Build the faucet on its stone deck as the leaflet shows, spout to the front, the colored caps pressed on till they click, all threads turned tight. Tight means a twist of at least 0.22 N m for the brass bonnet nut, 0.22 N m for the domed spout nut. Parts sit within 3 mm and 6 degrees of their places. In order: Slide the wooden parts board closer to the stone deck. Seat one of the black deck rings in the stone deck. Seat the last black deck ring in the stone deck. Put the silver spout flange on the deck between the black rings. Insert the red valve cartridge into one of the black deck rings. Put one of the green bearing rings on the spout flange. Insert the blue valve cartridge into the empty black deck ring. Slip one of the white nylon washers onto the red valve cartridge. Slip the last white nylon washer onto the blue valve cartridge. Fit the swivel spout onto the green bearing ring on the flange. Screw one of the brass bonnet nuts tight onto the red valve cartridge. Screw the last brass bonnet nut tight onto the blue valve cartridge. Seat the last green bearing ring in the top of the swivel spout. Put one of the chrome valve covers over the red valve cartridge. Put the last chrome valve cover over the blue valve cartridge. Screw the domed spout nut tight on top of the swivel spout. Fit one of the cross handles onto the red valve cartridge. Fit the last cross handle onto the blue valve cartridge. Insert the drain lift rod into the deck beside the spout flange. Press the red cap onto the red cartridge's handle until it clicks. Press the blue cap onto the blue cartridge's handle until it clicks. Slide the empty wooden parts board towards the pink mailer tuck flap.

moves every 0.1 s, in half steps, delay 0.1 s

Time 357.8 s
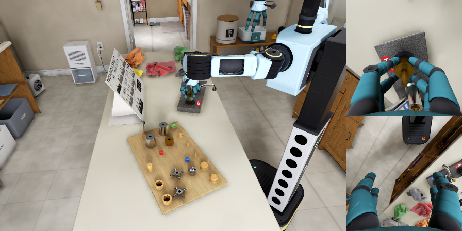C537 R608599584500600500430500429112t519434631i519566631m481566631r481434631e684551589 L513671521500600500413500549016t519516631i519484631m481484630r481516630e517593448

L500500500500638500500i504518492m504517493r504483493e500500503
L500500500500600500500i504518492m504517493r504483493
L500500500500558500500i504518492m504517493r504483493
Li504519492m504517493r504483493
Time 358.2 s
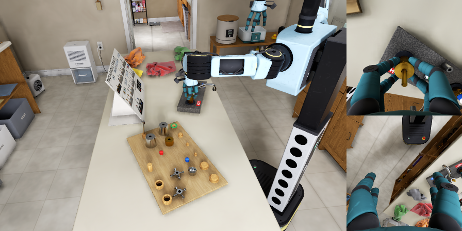C537 R608599584500600500430500429112t519434631i519566631m481566631r481434631e684551589 L513671521500600500472500596016t519516630i519484631m481484630r481516630e517593448

L500500500500508500500i504519492m504517493r504483493
Li504519492m504517493r504483493
Li504519492m504517493r504483493
Li504519492m504517493r504483493
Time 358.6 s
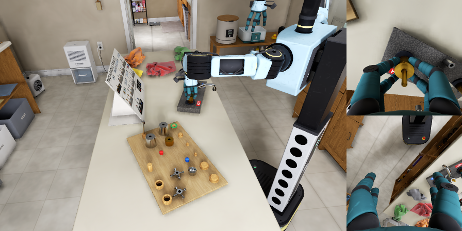C537 R608599584500600500430500429112t519434631i519566631m481566631r481434631e684551589 L513671521500600500478500598016t519516630i519484631m481484630r481516630e517593448

L502500499500498500500t499494498i502510496m502509497r502491497
L502500499500496500500t500501500i500500499m500501500r500501500
L502500499500490500500t500502500i500498500m500498500r500502500
L502500499500482500500t500504500i500496500m500496500r500504500
L502500499500454500500t500504500i500496500m500496500r500504500
L502500499500416500500e500496500
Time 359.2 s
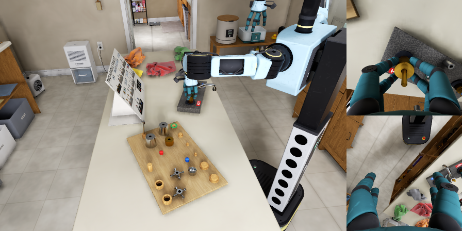C537 R608599584500600500430500429112t519434631i519566631m481566631r481434631e684551589 L513671521500600500474500597022t519519631i519481631m481481631r481519631e517593448

L502500499500380500500i500498500r500503500
L502498499500360500500t500501500i500498500m500499500r500501500
L503500500500352500500m500499500r500501500e500498503
L503498500500348500500t500501500m500498500r500501500
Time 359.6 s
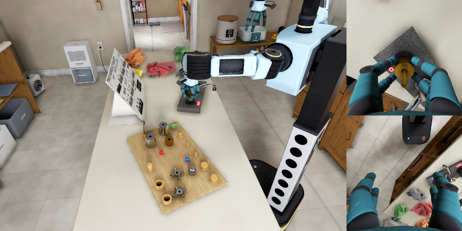C537 R608599584500600500430500429112t519434631i519566631m481566631r481434631e684551589 L513672521500600500428500570028t519522631i519478631m481479631r481522631e517593448

L503498500500348500500
L502498499500346500500t500501500e500500503
L502500499500348500500
L502500499500346500500
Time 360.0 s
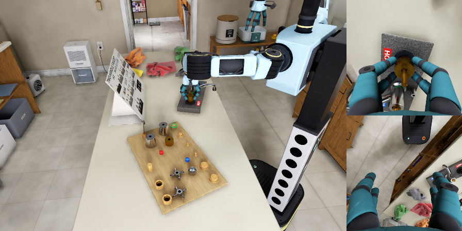C537 R608599584500600500430500429112t519434631i519566631m481566631r481434631e684551589 L513671521500600500400500495030t519523631i519477631m481477631r481523631e517593448

L502500499500348500500e500498503
L502498499500346500500
L502498499500348500500
L503498497500348500500e500498503
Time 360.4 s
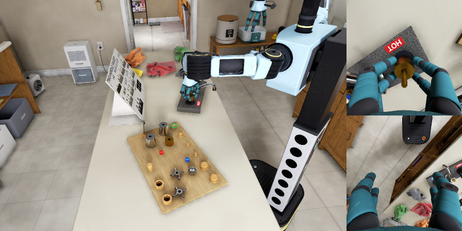C537 R608599584500600500430500429112t519434631i519566631m481566631r481434631e684551589 L513672521500600500437500422030t519523631i519477631m481477631r481523631e517593448

L503500497500348500500
L502498499500346500500
L502500499500346500500e500500503
L502498499500346500500
